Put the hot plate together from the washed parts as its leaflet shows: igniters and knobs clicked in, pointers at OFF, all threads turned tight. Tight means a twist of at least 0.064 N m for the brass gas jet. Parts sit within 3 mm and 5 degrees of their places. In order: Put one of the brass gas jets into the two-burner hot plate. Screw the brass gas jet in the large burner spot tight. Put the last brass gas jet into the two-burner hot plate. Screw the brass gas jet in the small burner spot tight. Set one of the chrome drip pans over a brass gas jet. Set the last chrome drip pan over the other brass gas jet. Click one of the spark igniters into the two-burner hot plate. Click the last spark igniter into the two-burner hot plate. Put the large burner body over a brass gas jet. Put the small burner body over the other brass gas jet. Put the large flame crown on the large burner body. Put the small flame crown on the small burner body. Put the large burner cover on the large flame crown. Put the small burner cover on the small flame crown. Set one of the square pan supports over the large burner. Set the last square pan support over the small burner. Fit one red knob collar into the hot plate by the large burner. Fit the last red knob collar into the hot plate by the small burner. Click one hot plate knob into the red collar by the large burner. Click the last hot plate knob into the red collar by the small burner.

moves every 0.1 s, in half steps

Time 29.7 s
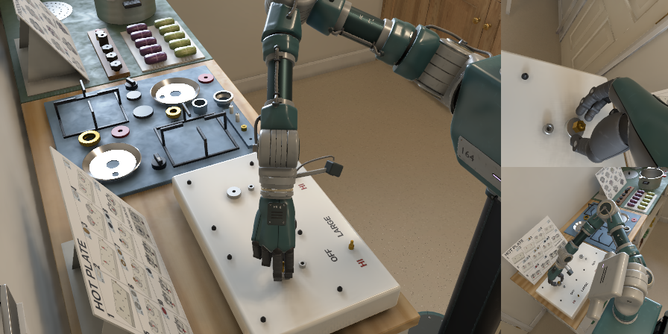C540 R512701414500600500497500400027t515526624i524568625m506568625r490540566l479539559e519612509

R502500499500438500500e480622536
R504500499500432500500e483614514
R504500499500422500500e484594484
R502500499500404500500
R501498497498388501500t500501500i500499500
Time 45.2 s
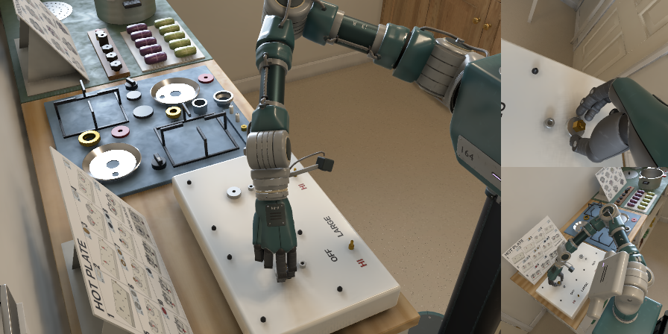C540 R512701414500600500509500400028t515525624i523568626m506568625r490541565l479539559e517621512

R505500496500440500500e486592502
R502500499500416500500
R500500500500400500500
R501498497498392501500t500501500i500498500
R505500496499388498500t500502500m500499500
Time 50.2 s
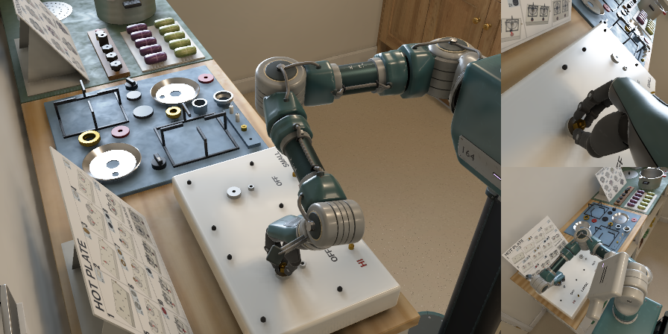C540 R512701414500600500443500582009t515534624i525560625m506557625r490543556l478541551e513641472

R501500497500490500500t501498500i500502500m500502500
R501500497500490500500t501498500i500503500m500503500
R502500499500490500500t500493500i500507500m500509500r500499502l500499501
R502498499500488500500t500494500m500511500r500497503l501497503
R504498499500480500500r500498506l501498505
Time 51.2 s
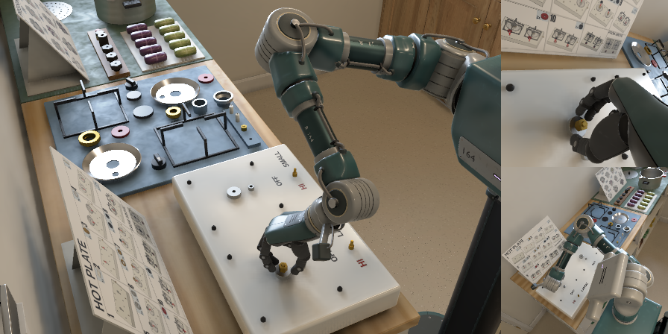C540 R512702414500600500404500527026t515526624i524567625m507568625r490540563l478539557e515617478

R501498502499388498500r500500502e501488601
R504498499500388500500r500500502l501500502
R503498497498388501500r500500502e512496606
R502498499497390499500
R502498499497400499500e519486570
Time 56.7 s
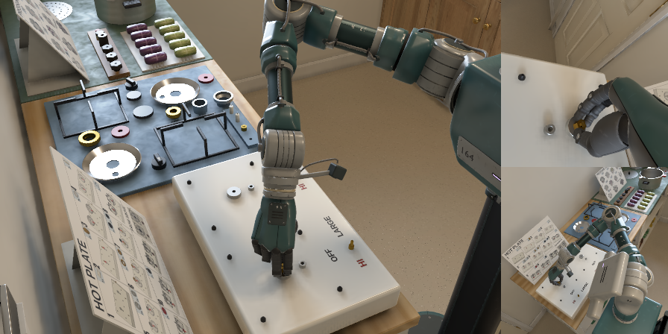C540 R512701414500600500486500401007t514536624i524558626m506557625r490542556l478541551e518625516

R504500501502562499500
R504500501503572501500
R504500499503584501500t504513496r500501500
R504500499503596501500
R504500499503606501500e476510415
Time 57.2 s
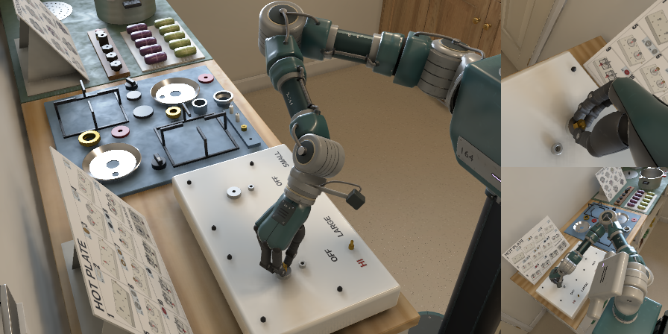C540 R512701414501600500422500437007t515536624i524559626m506557625r490543556l478542551e515630509

R504500499503612503500
R503500497503614503500e484512387
R503500497503614501500
R504500499504614501500e500494397
R504500499504614499500e512456395
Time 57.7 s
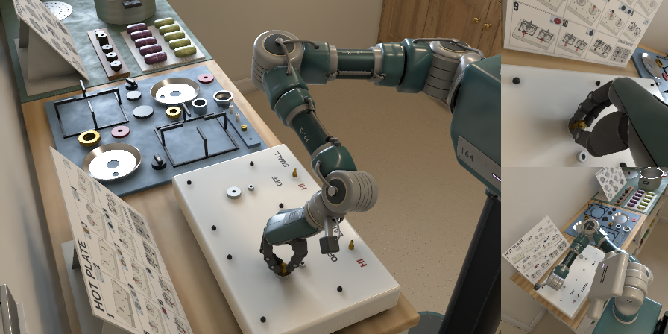C540 R512702414500600499406501533007t515536624i524559626m506557624r490543556l478542551e512632482

R502500499504614501500e522432400
R502498499503596501500t502508497i499494498m500497499e522450425
Rt500501500i500499500m500499500
R502500499502510499500t500499500i500501500m500501500
R502500499502494499500t500499500i500502500m500502500
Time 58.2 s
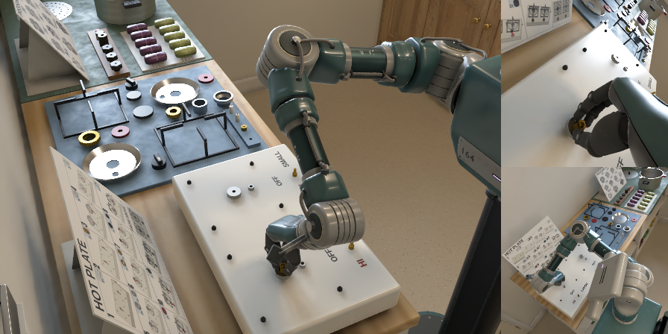C540 R512702414500600500442500582009t515534624i524559626m506557625r490543556l478542551e515623468

R504500499502492499500t501499500i500503500m500503500
R504500499500490500500t501498500i500503500m500503500
R502500499500488500500t501493500i500507500m500508500r500498502l500499502
R502498499500488500500t500493500r500498504l500499503
R502498499500480500500m500506501r500498507l501498506
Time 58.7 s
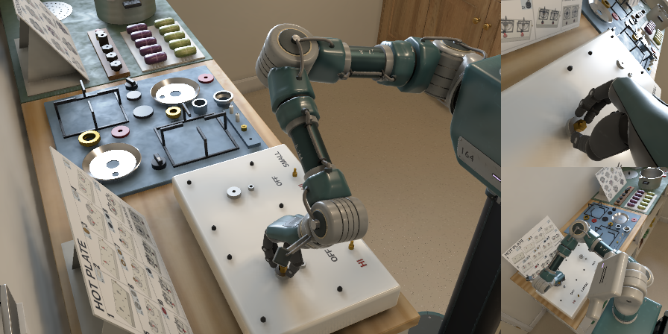C540 R512702414500600500435500576023t515528624i524566626m506565625r490541558l478541552e515622468

R504500499500464500500l500500504
R504500501500442500500r500500502l500500502e499482528
R503500501500414500500r500500502l500500502
R503498501499396498500r500500502e497472575
R503498501499390498500
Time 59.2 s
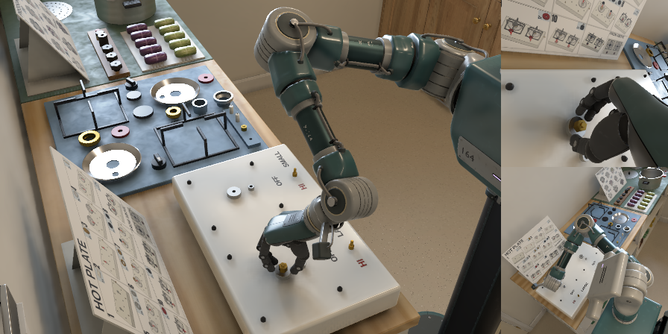C540 R512702414500600500403500525027t515526624i524568626m506568625r490541564l478540557e515617479

R503498501498388501500r500500502l501500501e502486602
R504500499498388501500l501500501
R504498499497388499500e513496605
R502498499497390499500l500499501
R502498499497400499500e519484565
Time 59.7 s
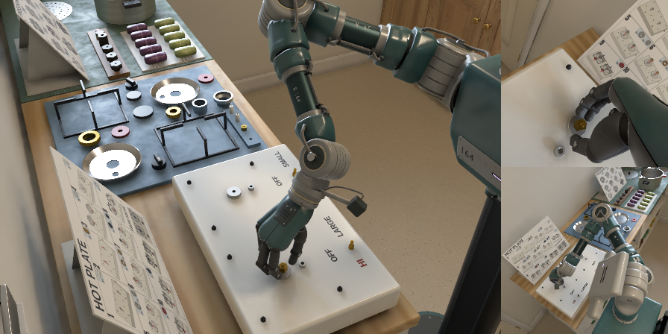C540 R512702414500600501428501431027t515526624i524568626m506568625r490541566l479539559e517615504

R502498499498428501500
R499496496498452501500
R501498497499462498500
R502498499499464498500e510466486
R502500499498466501500
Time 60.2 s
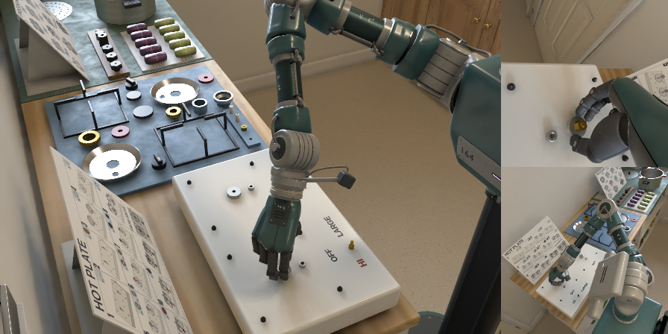C540 R512702414500600501469501405027t515526624i524568626m506568625r490541566l478539559e520608506

R499498498498466501500e506474481
R499498498500464500500e496512506
R501500497500462500500
R504502501500462500500e480590549
R504500501500462500500
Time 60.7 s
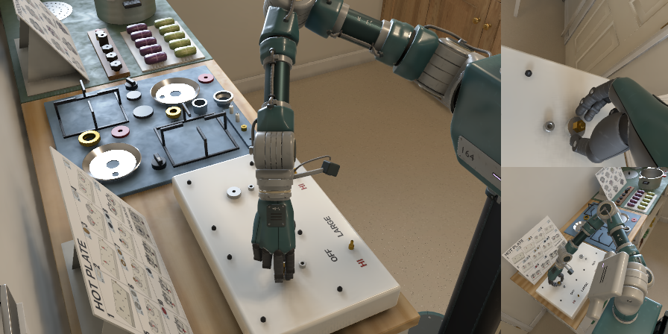C540 R512702414500600500502500400027t515526624i524568626m506568625r490541566l478539559e518614510

R504500501500462500500e488580527
R503500497500456500500e489582516
R502500499500434500500e486594496
R502498499500410500500
R502500499497394499500
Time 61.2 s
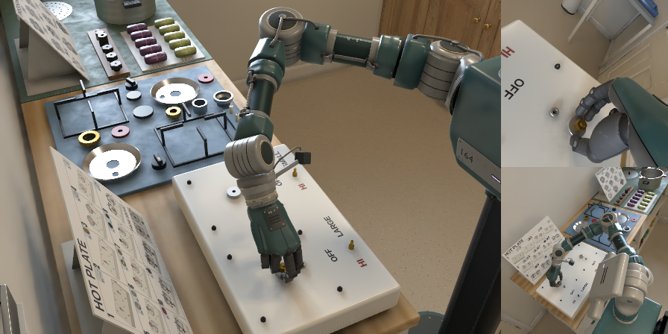C540 R512702415500600501552501415027t515526624i524568626m506568626r490541566l478539559e515635510

R503498495497390499500t500502500i500498500m500498500e479534416
R504500494500388500500i499497499m500498499
R505498496501386502500t500507499i499495499m500496499r500500498l501501499e488506392
R504502499501386502500t499500500i500499500m500499500r500499500l501500500
R501498497501392502500t500504499i500497500m500497500r500500499e500496399
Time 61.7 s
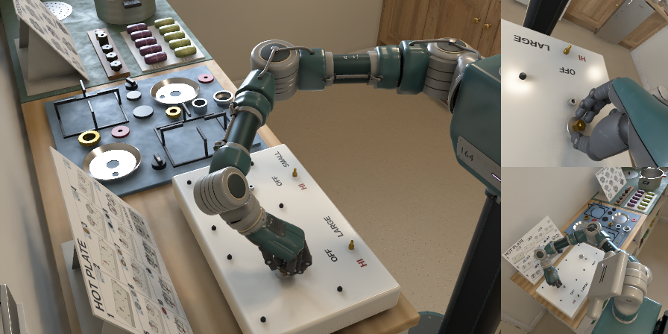C540 R512702414500600499600500499019t515530624i523564625m506564625r490540565l479539559e511641487

R501500497503428501500t500498501i500502501m500501501r500500501l500500501
Ri500501500m500501500
R501500502
hold
hold
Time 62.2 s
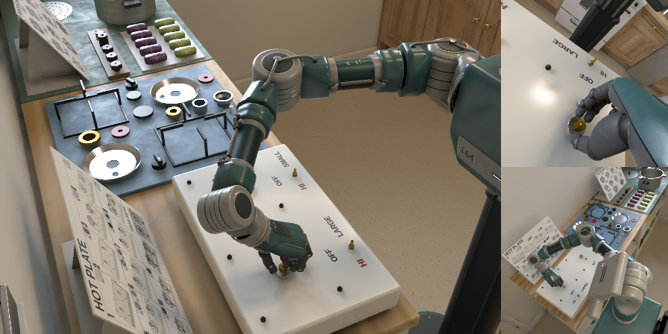C540 R512702414500600500595500530022t515528625i524565625m506565625r490540566l479539560e512640479

hold
R504498499500504500500t500506500i500495500m500495500
R504498499500510500500
R502498499501512502500t500506500i500495500m500495500
R502500499501510502500t500506500i500495500m500495500
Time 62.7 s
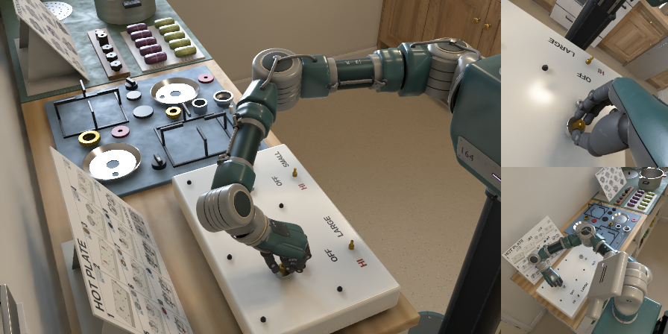C540 R512701414500600500597500526013t515533625i524561625m506561625r490540566l479539560e511640480

R504500499500510500500t500506500i500499500m500495500
R504500499500510500500t500501499m500495500
R502500499500512500500t501506498i499496499m500499499
R504500499500516500500t501512496i499493498m500498498r500500497l500500498
R504500501500530500500t501513496i499492498m500497498l501500497e497496524
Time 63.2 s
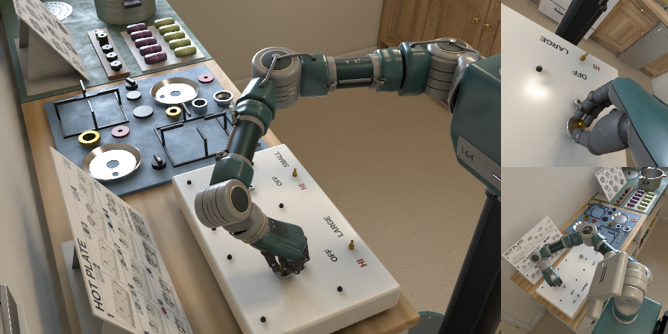C540 R512701414500600500599500516009t515535625i524560626m506558625r490540566l479539560e511641482

R504500501500546500500m500496498r500500497
R503500501500574500500t502514496r500500497l501501497
R504500501500598500500t504515495i498493497m499495498r500500497e505500591
R504500501501610502500t505517494i498492497r500500497l500500498
R504500501501612502500t505517494m499494497r500500497l500500498
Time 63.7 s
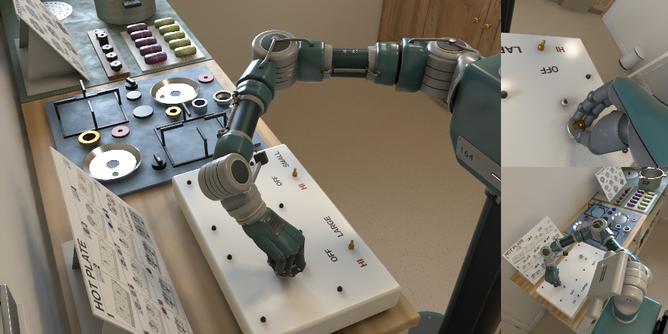C540 R512702414500600501584501446006t513536624i524558625m506557625r490540561l479540555e512639500

R504500501498608501500l500500498e520474582
R504500501498600501500i498491497r500501497l500501498e520448561
R504498499500586500500
R506500498500570500500
R506500498501562502500t506517494m500495498r500501499l500501499
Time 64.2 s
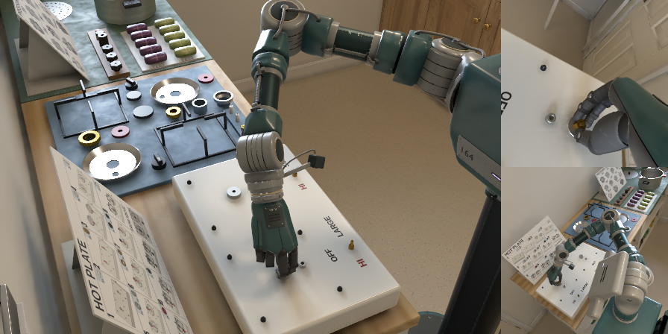C540 R512702414500600500516500401006t513537624i524559626m505556624r490541557l478541552e516628515

R506500498501558502500
R506500498501556502500e504486505
R506500498501558502500r499501499e499522511
R506500498501560502500
R506500498501564502500
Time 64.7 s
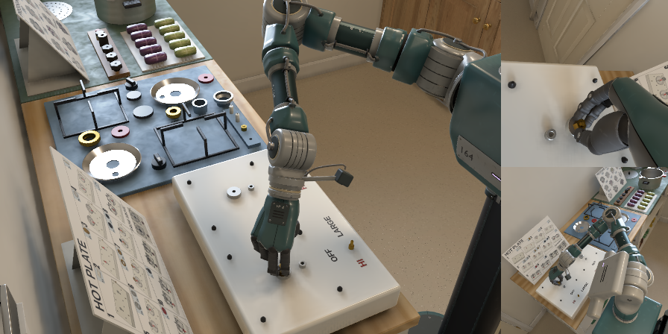C540 R512702414500600500464500407006t513537624i524559626m506557625r490542556l478542551e517626516

R506500498503578501500
R506500498503592501500
R505500496503602501500t507516494i498490496l500500499e478512421
R505500496503608503500
R503500497503612503500e482510392
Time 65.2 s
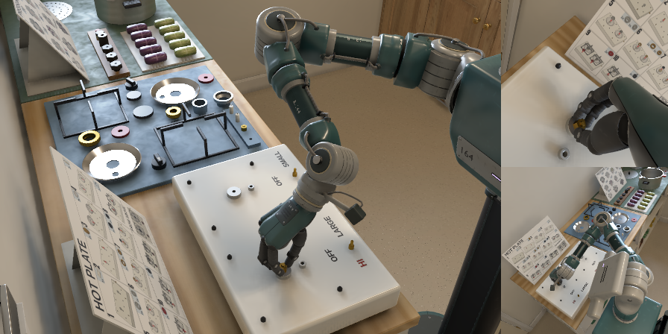C540 R512702414501600500407501464006t514537624i524559625m506557625r489542556l478542551e513630501

R503500495503612503500
R503500495503612501500e497508394
R503500497503612501500e507476394
R501500497504614501500e518446395
R501498497504610501500t505514495i498491497m500496498e523444410
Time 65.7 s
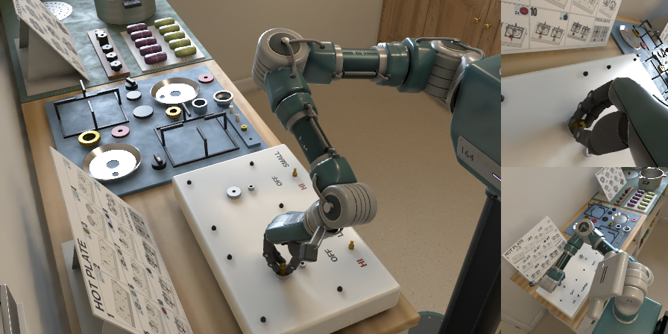C540 R513702414500600499420501560006t514537624i524559625m506557624r489543556l478542551e513627474

R501498497503574501500t502506498i499496499m500498499e517466444
R501500497503526501500t500499500i500501500m500501500
R502500499500498500500m500501500
R502500499500492500500t500498500i500502500m500502500
R502500499502490499500t501498500i500503500m500502500
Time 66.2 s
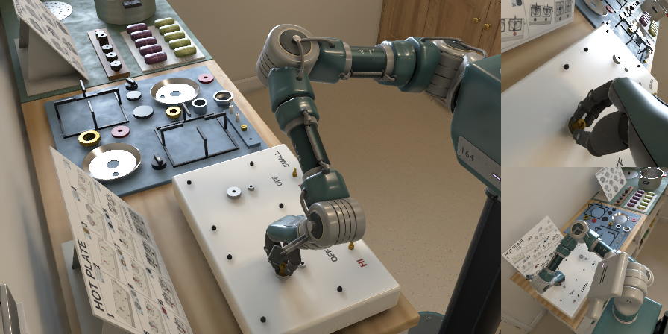C540 R513702414500600499441501580010t513535624i525560625m506558625r489543556l478542551e515622468

R502500499502490499500t501495500i500505500m500505500
R502500499500488500500t501492500i500510500m500508500r501498503l500499501
R502498499501486502500i499510500r500498506l501498505
R502498499501472502500i499504500m501505501r500499505l501499504
R504498499500454500500i499499500r500500503l501499506e500484519
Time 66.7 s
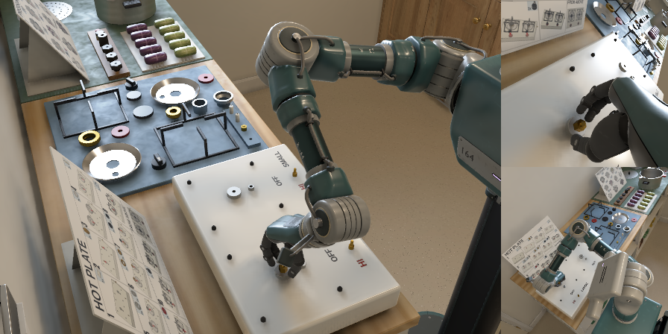C540 R512702414500600500429500571027t514526624i524571625m506567625r490541561l478540554e515621469

R503500501499428498500i500497500r500500502
R503498501500406500500r500500502l501499504e497474560
R503500501498394501500r500500502l500500502
R504498499498392501500r500500502e500482590
R503500501499392498500r500500502l500500501
